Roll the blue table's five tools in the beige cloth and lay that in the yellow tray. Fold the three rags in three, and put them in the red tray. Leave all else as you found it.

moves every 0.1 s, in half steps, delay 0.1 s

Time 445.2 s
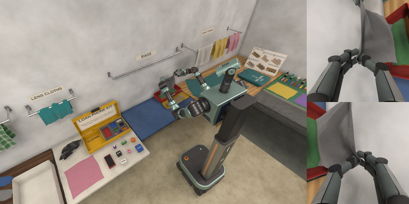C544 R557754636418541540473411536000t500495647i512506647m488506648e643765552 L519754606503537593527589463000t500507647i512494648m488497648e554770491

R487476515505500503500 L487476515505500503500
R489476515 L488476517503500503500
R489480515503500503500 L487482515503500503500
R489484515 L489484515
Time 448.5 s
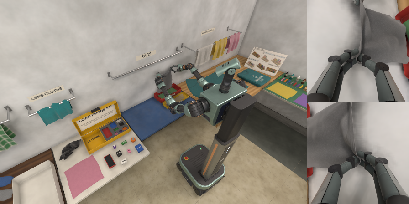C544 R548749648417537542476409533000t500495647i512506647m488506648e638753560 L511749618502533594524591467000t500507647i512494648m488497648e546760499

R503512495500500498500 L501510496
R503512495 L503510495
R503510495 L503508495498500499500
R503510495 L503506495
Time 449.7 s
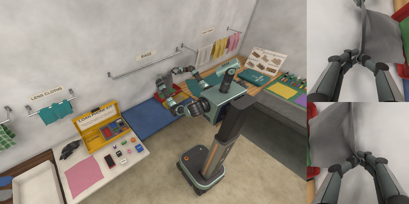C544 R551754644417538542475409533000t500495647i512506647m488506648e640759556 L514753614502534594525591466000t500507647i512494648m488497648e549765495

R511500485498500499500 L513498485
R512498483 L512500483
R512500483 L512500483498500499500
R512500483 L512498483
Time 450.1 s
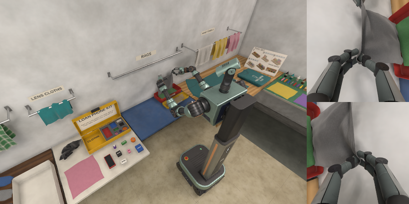C544 R553754641418539541475410534000t500495647i512506647m488506648e641762554 L516753611502534594525591466000t500507647i512494648m488497648e551767493

R512498483 L512500483
R512500483 L512502483
R513502485498500499500 L511500485
R511502485 L511502485498500499500
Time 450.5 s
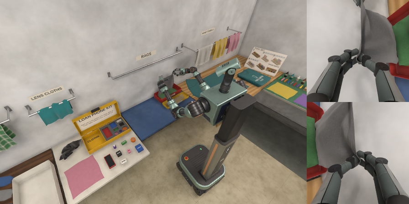C544 R556755638418539541474410535000t500495647i512506647m488506648e642765552 L518754608502535594525590465000t500507647i512494648m488497648e553769491

R512506483498500499500 L512506483
R512508483498500499500 L512508483497500497500
R511508485497500497500 L513508485497500497500
R509508487497500497500 L511506487498500499500
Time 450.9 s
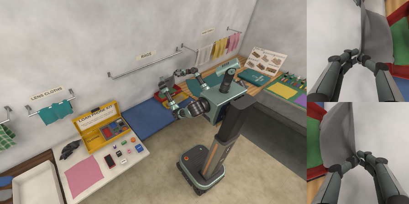C544 R558757635419542541473411537000t500495647i512506647m488506648e644767550 L520756605503537593527589464000t500507647i512494648m488497648e555771490

R506504490 L506504490
R504502493 L503502495
hold
hold
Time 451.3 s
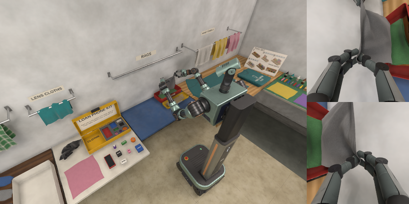C544 R559758634419542540472412537000t500495647i512506647m488506648e644768549 L521757604503538593527589463000t500507647i512494648m488497648e555772489

L501498498
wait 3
L501498498
R501500498498500500500 L503500495498500499500
R504504493496498501500 L504506493
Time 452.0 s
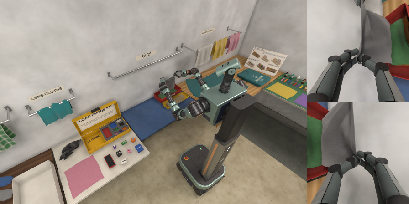C544 R559758634419542540472412537000t500495647i512506647m488506648e644768549 L521757604503538593527589463000t500507647i512494648m488497648e556772489

R508510490496498499500 L506512490495500497500
R511518485495500495500 L509520487493500496500
R512522483495500495500 L511524485493500496500
R512522483493500496500 L511526485495500495500
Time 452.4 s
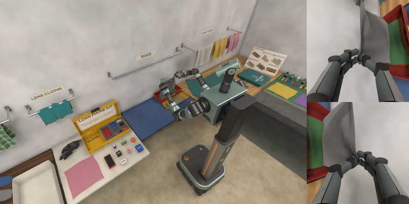C544 R561762631419546538470414541000t500495647i512506647m488506648e645769548 L523761601504542591530586459000t500507647i512494648m488497648e557773487

R511522485493500496500 L511526487495500495500
R509524487495500495500 L509526487495500495500
R509524487495500497500 L507524488495500495500
R507524488495500497500 L507524488495500497500
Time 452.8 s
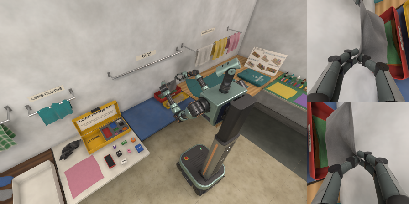C544 R563767628421550536468417545000t500495647i512506648m488506648e647771546 L525767599506545589533583455000t500507647i512494648m488497648e558775485

R506520490497500497500 L506520490495500497500
R504516493497500497500 L506516492
R505510495 L503510495498500499500
hold
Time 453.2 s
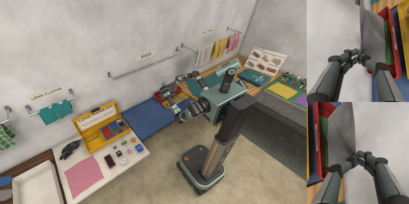C544 R563771627422552534466418547000t500495647i512506648m488506648e647772544 L526771598507547588534582453000t500507647i512494648m488497648e559776484

R501498498
L501498498
hold
hold
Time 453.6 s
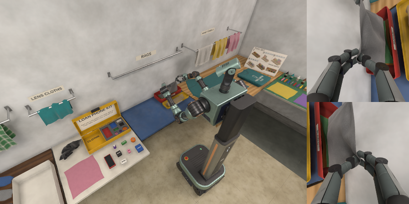C544 R564771627422552535466418547000t500495647i512506648m488506648e647772544 L525771598507548588534581453000t500507647i512494648m488497648e559776484

hold
hold
hold
hold
hold
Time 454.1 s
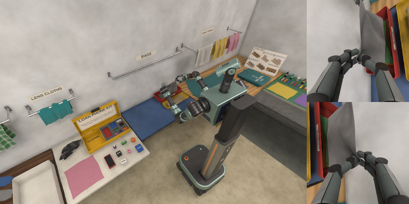C544 R563771627422552534466418547000t500495647i512506648m488506648e647772544 L526771598507548588534581453000t500507647i512494648m488497648e559776484

hold
R500502500 L500502500
R499508502 L497508503
R497514503 L493514506
R497520505 L492518510502500501500
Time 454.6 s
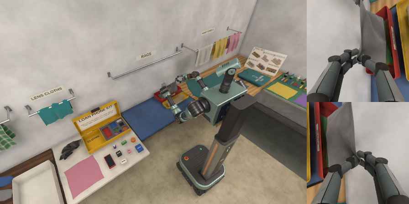C544 R563773628422552535466418547000t500495647i512506648m488506648e647772544 L525773598507548588534581453000t500507647i512494648m488497648e559776484

R494524508 L491522513
R493524512502500501500 L489522515
R486524518 L484526520
R483528525 L481528525502500501500
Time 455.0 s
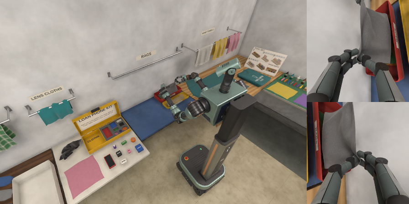C544 R561779630422551535466418546000t500495647i512506648m488506648e647772545 L522779602506547588534582454000t500507647i512494648m488497648e557775485

R476530530502500501500 L476530530
R477532532 L475532531
R476530530 L476530530500500502500
R480530528 L479530526
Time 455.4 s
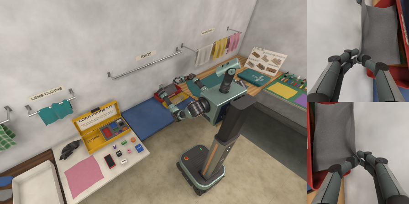C544 R556786637421551535467417545000t500495647i512506648m488506648e644767550 L517786609506546589533583455000t500507647i512494648m488497648e553771489

R481530525 L483530525
R483530523 L483530523
R484530520 L484530520
R486530520500500498500 L484530518500500498500
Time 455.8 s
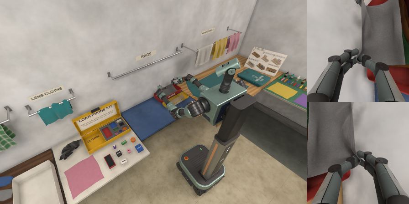C544 R552793643421551535467417545000t500495647i512506648m488506648e641761555 L513793614506546589533583455000t500507647i512494648m488497648e549767493

R488526517498500499500 L488528517
R491520513 L489520513498500499500
R496512507 L496512507
R500504500 L498502500i500511495
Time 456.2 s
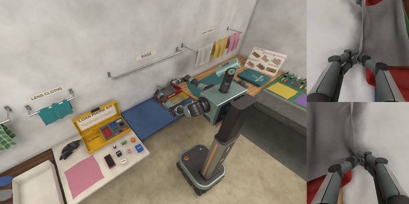C544 R549798646422552535466418546000t500495647i512506648m488506648e639754560 L511798618507547588534582454000t500507647i512494648m488497648e546762497

R501498498 L501500498
hold
hold
hold
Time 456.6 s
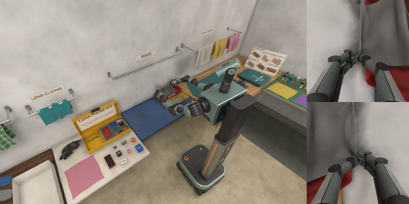C544 R549798647422552535466418546000t500495647i512506648m488506648e638754560 L510798618507547588534582454000t500507647i512494648m488497648e546761497

hold
hold
R503494495 L503496497
hold
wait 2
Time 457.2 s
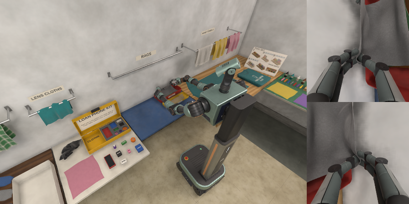C544 R549798646422552535466418546000t500495647i512506648m488506648e638754560 L511798618507547588534582454000t500507647i512494648m488497648e546762497

R504504493498500499500 L503502495
R506508490497500497500 L504508493498500499500
R509514486495500495500 L506514490495500495500
R512514483492500494500 L508514490492500494500
R514512480490500492500 L509510487490500494500
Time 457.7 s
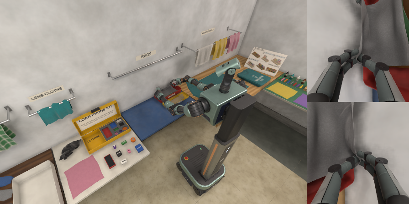C544 R551801644423556532463421549000t500495647i512506648m488506648e639755559 L512801617508550586536579451000t500507647i512494648m488497648e546762497

R514504480490500492500 L512506483490500492500
R513502478488500493500 L516504480487500491500
R515502478487500491500 L515502478486500491500
R517498477487500491500 L517498477487500491500
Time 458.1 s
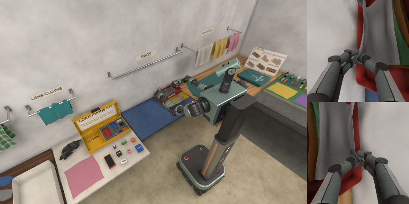C544 R553803640427563528459428556000t500495647i512506648m488506648e640758557 L514803613511557582541572444000t500507647i512494648m488497648e547763496

R517496477487500491500 L517496477487500491500
R519494477487500491500 L517494475487500491500
R517490477489500490500 L517490477490500492500
R514490480492500494500 L514492480492500494500
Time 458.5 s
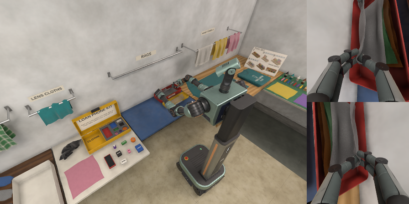C544 R557802636432570522454436562000t500495647i512506648m488506648e641760556 L517802608515563577545565438000t500507647i512494648m488497648e548766494

R511492485493500496500 L511492485493500496500
R508496490 L506496490
hold
hold
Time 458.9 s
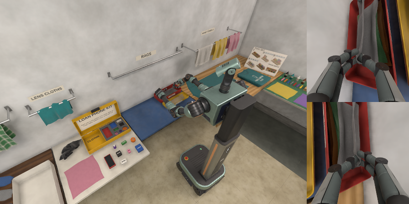C544 R558802634433572520453439564000t500495647i512506648m488506648e641761555 L519802606516565574546562436000t500507647i512494648m488497648e549766493

hold
hold
L501496498
R500498500
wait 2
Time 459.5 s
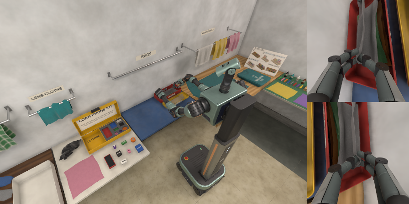C544 R558802634433572520453439564000t500495647i512506648m488506648e641760555 L519802607516565575546562436000t500507647i512494648m488497648e549766493

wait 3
Rt500510494i500491496m500491495 Lt500489494i500508496m500509495
Rt500497498i500504499m500503498 L501496498t500502498i500496498m500495498
R501496498t500481499i500517499m500517499 L503496497t500517499i500483499m500481499
R503494495t500480500i500521500m500522500 L503496495t500521500i500479500m500476499
Rt500480500i500519500m500519500 L505494495t500519500i500482500
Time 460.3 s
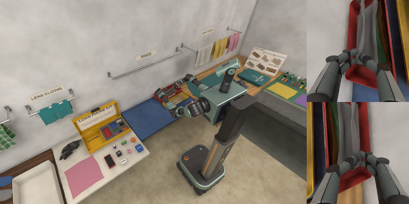C544 R558802634433572520453439564012t500485645i512514647m488514647e641761555 L519802606516565575546562436012t500516645i512486646m488487647e549767493

R503494495m500510500 L504494493i500490500
R503492495t500495500i500505500 L506494492t500504500
R503492495 L506494492t500501500
R504492493 L506492492
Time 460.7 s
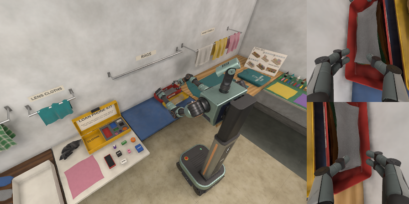C544 R559801634433572520453439564040t500471645i512528647m488528647e641761555 L520801605516565575546562436040t500529645i512472647m488472647e550768492

R506492490502500501500 L506490490502500500500
R509488487 L509488487
R514486482502500501500 L514484482502500501500
R516480480503500503500 L518482479503500503500
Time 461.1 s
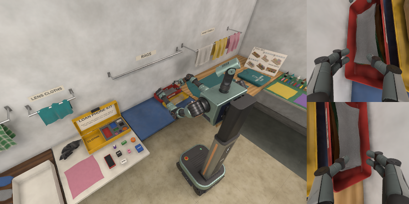C544 R560799632433571521454438563040t500471646i512528647m488528647e643765552 L521799603516564575546562437040t500529645i512472647m488472647e552770490

R517480477505500503500 L515478478505500503500
R515472478505500503500 L515474478505500503500
R515468478505500505500 L515468478505500503500
R515460478505500505500 L518460479505500505500
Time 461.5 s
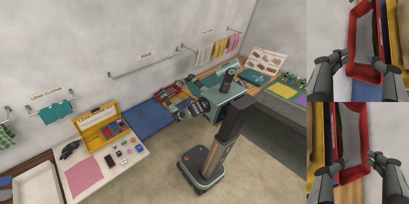C544 R563794628431569523455435561040t500471646i512528647m488528647e646770547 L524794599514562577545565439040t500529645i512472647m488472647e555774486

R517458477505500505500 L517456477505500505500
R515454478505500505500 L516454480507500504500
R514458480505500505500 L514458480507500502500
R511466485505500503500 L511468485505500503500
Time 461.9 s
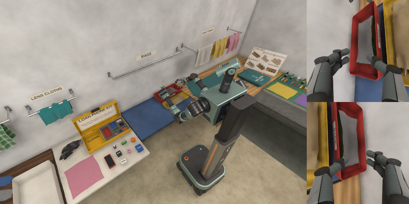C544 R566785623428565526458430558040t500471646i512528647m488528647e648773544 L528785595512559580543570443040t500529645i512472647m488472647e559777483

R508478490 L508480490
L503488495
R501496498 L501494498
hold
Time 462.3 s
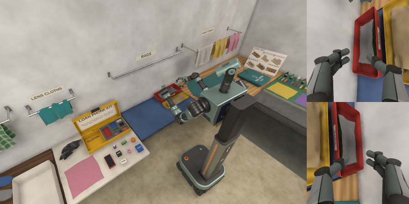C544 R567782622428564527458430557040t500471646i512528647m488528647e648773543 L528782594512558581542570443040t500529645i512472647m488472647e560777482

hold
R503494497t500492500i500508500m500508500 L501494496t500508500i500491500m500492500
R505490495500498502500t500484500i500516500m500517500 L502490491t500517500i500483500m500483500
R510486491t500477500i500523500m500523500 L500486484500502500500t500524500i500476500m500476500
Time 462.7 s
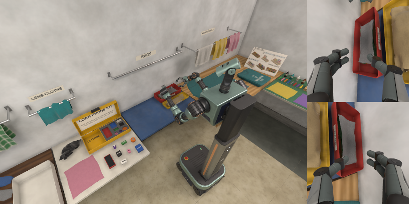C544 R568781621428564526458429557061t500460646i512538647m488539647e648773543 L529781593512558580542570443062t500541646i512461647m488461647e560777482

R516480488t500475500i500526500m500526500 L501480477t500526500i500473500m500473500
R519474485t500472499i500527499m500527499 L499474471t500527500i500475500m500475500
R520470483t500476499i500520500m500520500 L498472467t500520500i500478499m500478499
R522466482t500486500 L499468463t500511500
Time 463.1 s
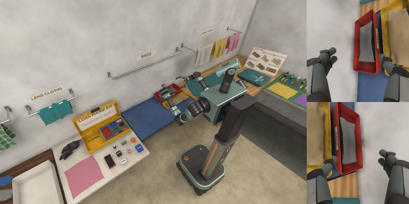C544 R571777619428564526458429557119t500431646i512567647m488567647e651775542 L528777588512558580542570443119t500569646i512433647m488433647e558778479

R526464481t500495500i500507499m500507499 L499462461t500505500
R528460479t500498500 L498460457t500504499i500498500m500498500
R530460478 L499460455t500502499
R529460476t500499500 L499460455
